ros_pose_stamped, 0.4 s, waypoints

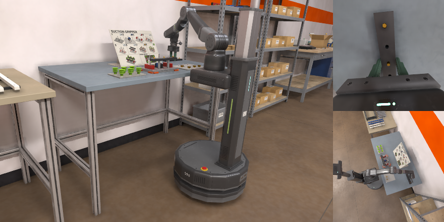R 720 -282 867, 0 0 -100, -100 1 0, 40. Base. Camera -880 1415 1153, 66 -68 -33, -70 -71 5
pose: {position: {x: 0.7199, y: -0.2820, z: 0.8667}, orientation: {x: -0.704, y: 0.710, z: 0.000, w: 0.001}}
gripper: {position: 0.0397}
base: {forward: 0.0000, left: 0.0000, turn_left: 0.000}

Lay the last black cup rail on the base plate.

pose: {position: {x: 0.7194, y: -0.2811, z: 0.9198}, orientation: {x: -0.704, y: 0.710, z: 0.001, w: 0.001}}
gripper: {position: 0.0297}
base: {forward: -0.0001, left: 0.0000, turn_left: 0.000}
